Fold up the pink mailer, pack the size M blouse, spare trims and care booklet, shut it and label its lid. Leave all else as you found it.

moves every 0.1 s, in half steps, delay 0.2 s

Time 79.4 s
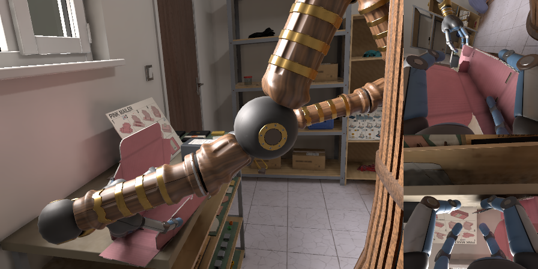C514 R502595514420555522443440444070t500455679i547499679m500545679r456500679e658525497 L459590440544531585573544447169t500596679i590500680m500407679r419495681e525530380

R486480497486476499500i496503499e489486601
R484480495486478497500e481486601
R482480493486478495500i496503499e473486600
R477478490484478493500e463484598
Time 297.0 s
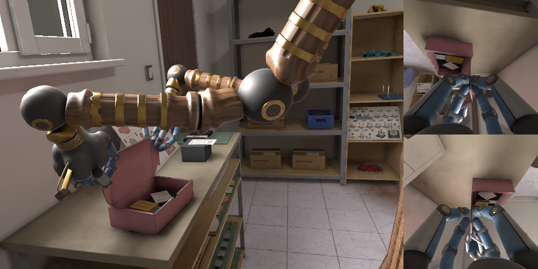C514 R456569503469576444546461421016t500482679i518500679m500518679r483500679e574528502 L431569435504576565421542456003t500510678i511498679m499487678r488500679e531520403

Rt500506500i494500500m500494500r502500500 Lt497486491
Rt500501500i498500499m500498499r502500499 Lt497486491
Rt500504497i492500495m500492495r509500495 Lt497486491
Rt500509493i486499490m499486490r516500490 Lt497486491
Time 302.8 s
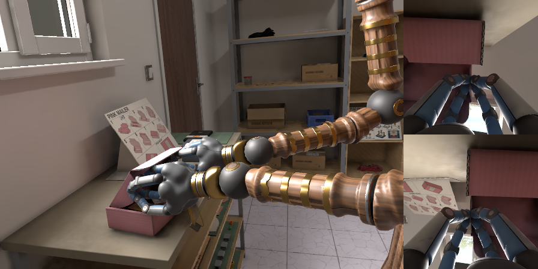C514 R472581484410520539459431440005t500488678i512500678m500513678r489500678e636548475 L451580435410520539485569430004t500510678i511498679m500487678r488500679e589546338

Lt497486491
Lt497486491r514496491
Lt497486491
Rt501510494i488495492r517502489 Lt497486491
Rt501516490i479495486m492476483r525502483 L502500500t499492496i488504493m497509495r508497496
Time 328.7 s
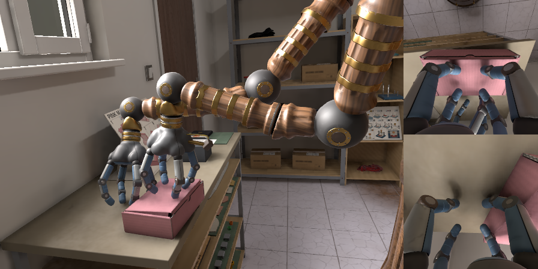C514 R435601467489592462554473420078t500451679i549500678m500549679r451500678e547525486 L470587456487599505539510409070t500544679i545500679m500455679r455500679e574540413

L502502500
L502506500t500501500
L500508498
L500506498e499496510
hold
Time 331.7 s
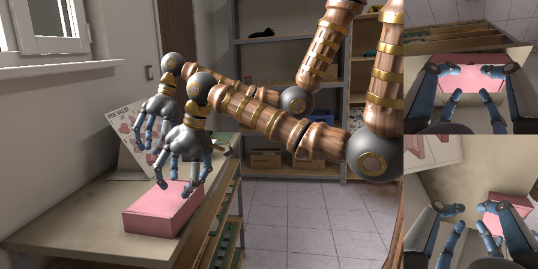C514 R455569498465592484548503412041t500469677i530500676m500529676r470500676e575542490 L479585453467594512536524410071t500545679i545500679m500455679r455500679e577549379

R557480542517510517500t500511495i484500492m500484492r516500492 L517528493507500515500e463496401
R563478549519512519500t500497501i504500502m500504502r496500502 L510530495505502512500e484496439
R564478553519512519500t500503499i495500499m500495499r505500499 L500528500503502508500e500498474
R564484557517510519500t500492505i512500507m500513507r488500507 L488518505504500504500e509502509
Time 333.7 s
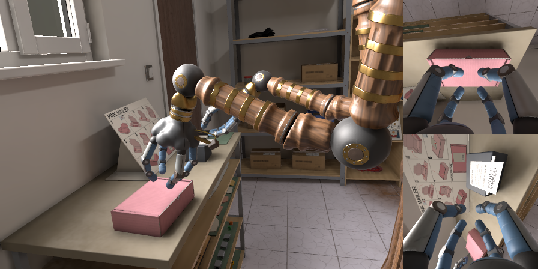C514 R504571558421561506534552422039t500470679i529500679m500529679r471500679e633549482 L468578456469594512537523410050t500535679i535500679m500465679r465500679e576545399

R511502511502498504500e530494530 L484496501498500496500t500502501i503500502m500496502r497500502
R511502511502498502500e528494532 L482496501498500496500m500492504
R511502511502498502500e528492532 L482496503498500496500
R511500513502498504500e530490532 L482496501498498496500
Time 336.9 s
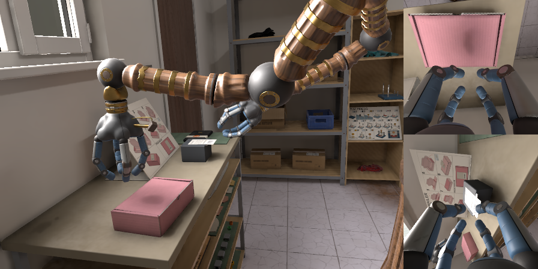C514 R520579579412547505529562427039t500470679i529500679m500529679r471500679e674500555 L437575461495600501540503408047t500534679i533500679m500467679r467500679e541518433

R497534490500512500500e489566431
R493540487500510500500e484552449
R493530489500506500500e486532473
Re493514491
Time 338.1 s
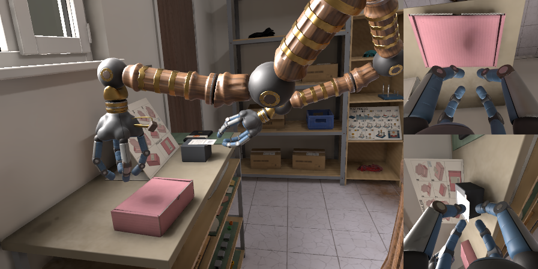C514 R519588577412546514521562425039t500470679i529500679m500529679r471500679e673517538 L437576461495600501540503408047t500534679i533500679m500467679r467500679e541518433

R475512492e471512508
R475508492e474514504
R476504494e476514502
R478500494e476512502
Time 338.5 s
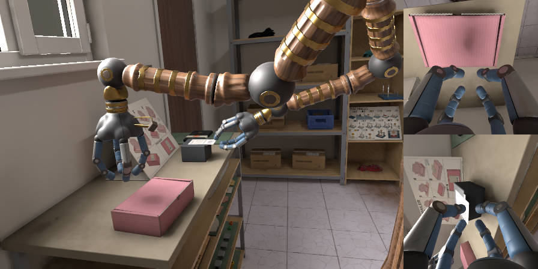C514 R514591577412546513521562425039t500470679i529500679m500529679r471500679e669520538 L437575461495600501540503408047t500534679i533500679m500467679r467500679e541518433

R478496494e478510502
R478498494e478512502
R484498495e482510503
Re490504501
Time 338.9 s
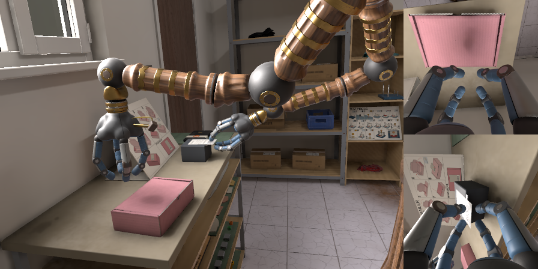C514 R509591576412546513521562425039t500470679i529500679m500529679r471500679e664522539 L437575461495600501540503408047t500534679i533500679m500467679r467500679e541518433

Re496500502
Rt500502500i499500500m500499500r501500500e496500504
Rt500506500i495500500m500496500r505500500e496500506
hold
Rt500506500i495500500m500495500r505500500
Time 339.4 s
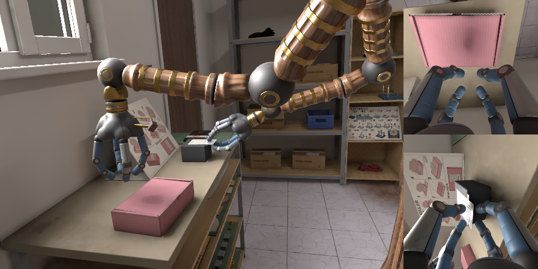C514 R508591576412546513521562425038t500471679i529500679m500529679r471500679e664523538 L437575461495600501540503408047t500534679i533500679m500467679r467500679e541518433

Rt500506500i495500500m500495500r505500500
Rt500506500i495500500m500495500r505500500
Rt500506500i495500500m500495500r505500500
Rt500506500i494500500m500495500r506500500
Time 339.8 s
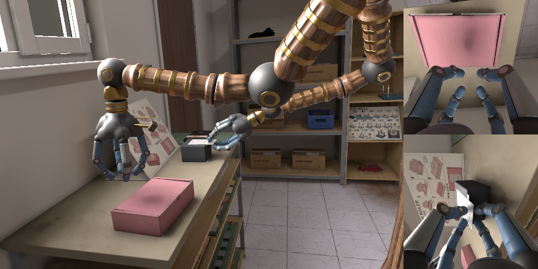C514 R508591576412546514521562425024t500479679i523500679m500523679r477500679e664523538 L437575461495600501540503408047t500534679i533500679m500467679r467500679e541518433

Rt500506500i494500500m500495500r506500500
Rt500506500i494500500m500495500r506500500
Rt500500499i494500499m500494500r506500499
Ri494500500m500494500r506500500
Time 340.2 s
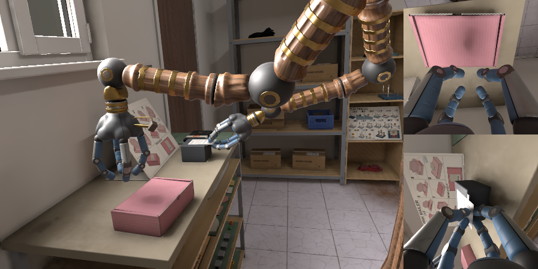C514 R508591576412546514521562425013t500486680i517500679m500518679r483500679e664523538 L437575461495600501540503408047t500534679i533500679m500467679r467500679e541518433

Ri498500499m500496499r501500499
Rt500507498i495500497m500496497r506501497
Rt500510496i491500493m500492494r510502493
Rt500512496i488500493m500489493r514502492
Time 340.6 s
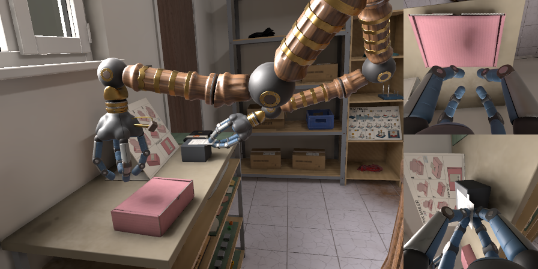C514 R508591576412546513521562425009t500485679i513500680m500514680r486498680e664523539 L437575461495600501540503408047t500534679i533500679m500467679r467500679e541518433

Rt500510495i488499493
hold
hold
R504498496m499490494r511501494e498496506
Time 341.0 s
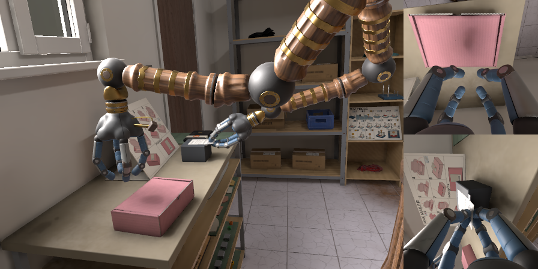C514 R508590576412546514521563425004t500489679i512501678m501513678r487499679e664523539 L437575461495600501540503408047t500534679i533500679m500467679r467500679e541518433

R506494496e501494508
R506492494e503492508
R508490495e503492508
R511488493e506492506
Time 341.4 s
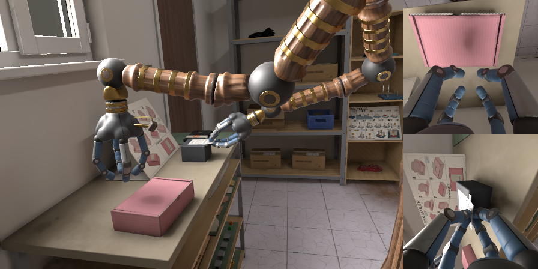C514 R508590576412546514521562425004t500489679i512500678m500512678r488499678e664522539 L437576461495600501540503408047t500534679i533500679m500467679r467500679e541518433

R512488495t500509495i491500495m500491495r511501494e506494504
R508488497t500507496i496500498m501494497r507501496e504496504
R504488496e502496504
R504490496r507500496e502496504
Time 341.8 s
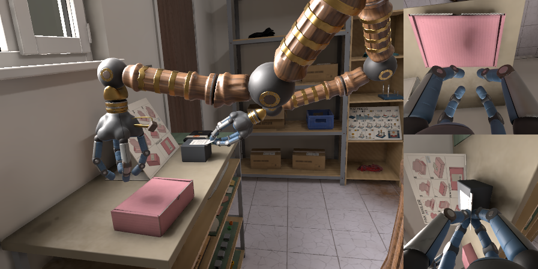C514 R509588576412546514521562425003t500489679i511501677m499512677r488500678e666521539 L437575461495600501540503408047t500534679i533500679m500467679r467500679e541518433

R504488496e502496502
R508478497e508494501
R512466495e512492499
R514452495t500505497e516490499
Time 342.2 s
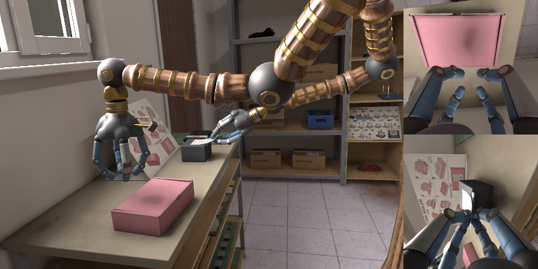C514 R510586575412546514521562425003t500490678i511501678m500512678r488500678e668520539 L437575461495600501540503408047t500534679i533500679m500467679r467500679e541518433

R510448495e516490499
R506466496e508494503
Re500496506
hold
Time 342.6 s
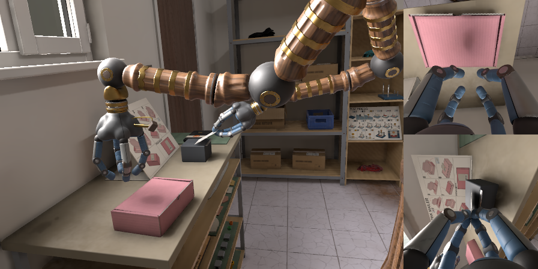C514 R512576575412546514521562425003t500490678i511501678m500512678r488500678e672519537 L437575461495600501540503408047t500534679i533500679m500467679r467500679e541518433

hold
hold
hold
R502496496
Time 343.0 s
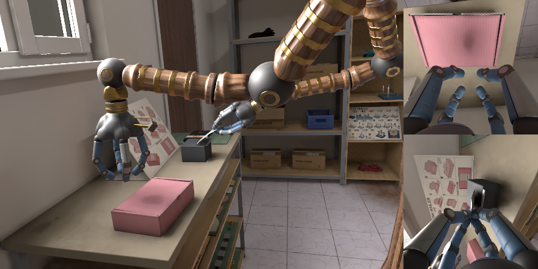C514 R512576575412546514521562425003t500490678i511501678m500512678r488500678e672518537 L437575461495600501540503408047t500534679i533500679m500467679r467500679e541518433

R500496496
R500496496
Rt500506497i496499498
hold
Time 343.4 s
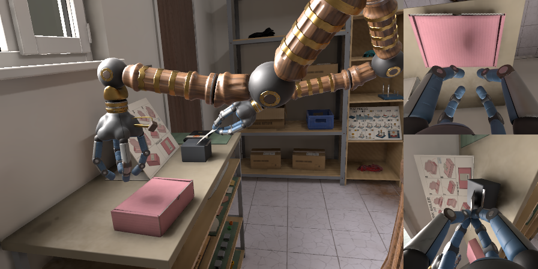C514 R512576575412546514521562425003t500490678i511501678m500512678r488500678e672519537 L437575461495600501540503408047t500534679i533500679m500467679r467500679e541518433

hold
R495478462
R489460425500502500500
R481462406502504500500
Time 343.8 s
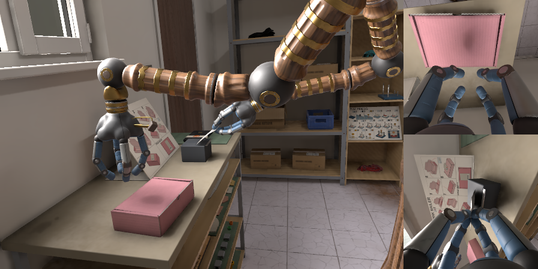C514 R512575572412546513521562425003t500490679i512501678m500512678r488500678e672520534 L437575461495600501540503408047t500534679i533500679m500467679r467500679e541518433

R471474404500504500500t500507496i494499497m500492496r509500495
R465484403500504500500t500508495i493499496m500491495r510500494
R465490403500504500500
R465490403500504500500t500506497i496499498m500494496r507500496
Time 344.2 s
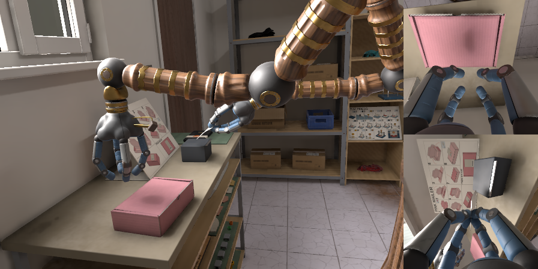C514 R506569552413546516519562424002t500490678i511501678m500512678r488500678e668532513 L437575460495600501540503408047t500534679i533500679m500467679r467500679e541518433

R465490401500504500500
R465490401500504500500
R463490401500504500500e461528437
R463492401500504500500
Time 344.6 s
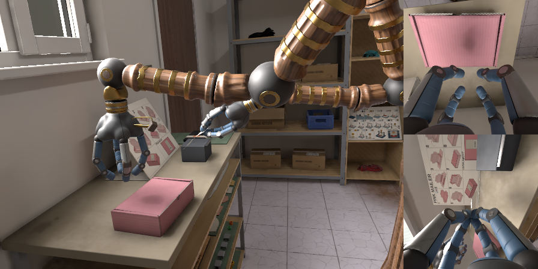C514 R498567531413546520516563424003t500490679i511501678m500512677r488500678e661540498 L437575461495600501540503408047t500534679i533500679m500467679r467500679e541518433

R463492401498504500500
R463496403498504500500
R463498405
R461502405
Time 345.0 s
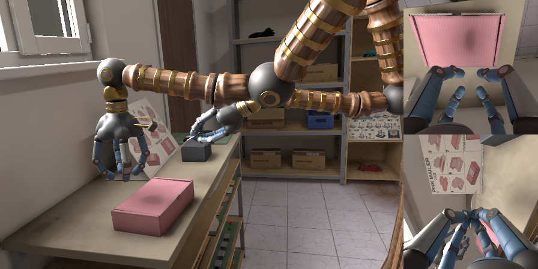C514 R489566510414546523513562423003t500490679i511501678m500512677r488500678e653544487 L437575461495600501540503408047t500534679i533500679m500467679r467500679e541518433

R459504405
R457506405
R457506405
R461506407
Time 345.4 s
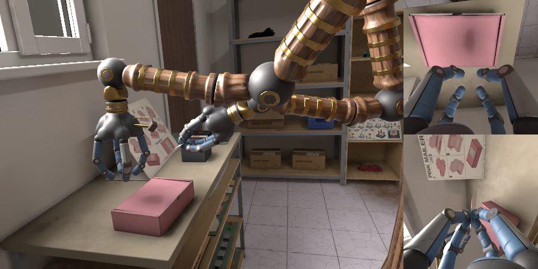C514 R479567490414546523513562423003t500490679i511501678m500512677r488500678e643547483 L437575461495600501540503408047t500534679i533500679m500467679r467500679e541518433

R462508413
R467512425
R474516440
R481518453
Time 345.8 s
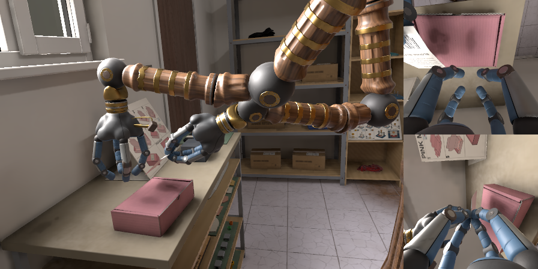C514 R470569472414546523513562423003t500490679i511501678m500512677r488500678e631549481 L437575461495600501540503408047t500534679i533500679m500467679r467500679e541518433

R487520463
R494514477
R499504492500500500500
Rt500507496i496498498m501493496
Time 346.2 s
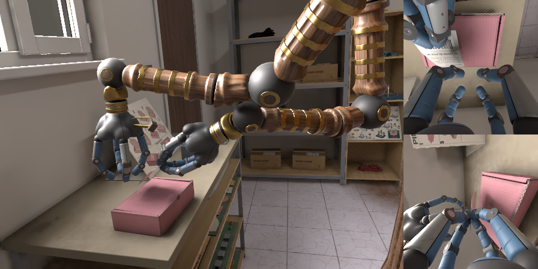C514 R467573464414546523513562423003t500490679i511501678m500512677r488500678e626550481 L437575461495600501540503408047t500534679i533500679m500467679r467500679e541518433

hold
Rm500494497
hold
hold
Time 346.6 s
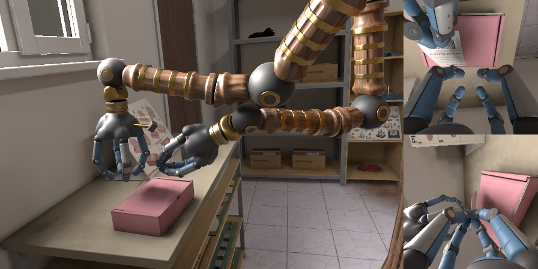C514 R467573464414546523513562423003t500490678i512501678m500512677r488500678e626550481 L437575461495600501540503408047t500534679i533500679m500467679r467500679e541518433

R500500500
hold
hold
hold
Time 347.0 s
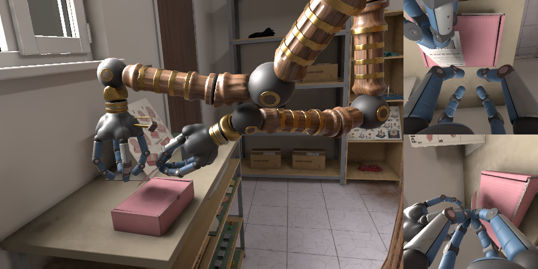C514 R466573464414546523513562423003t500490678i512501678m500512677r488500678e626550481 L437575461495600501540503408047t500534679i533500679m500467679r467500679e541518433

R502508496502502498500
R502520496502506498500
R504526494
R506530494 L504502500
R510528495 L515512513
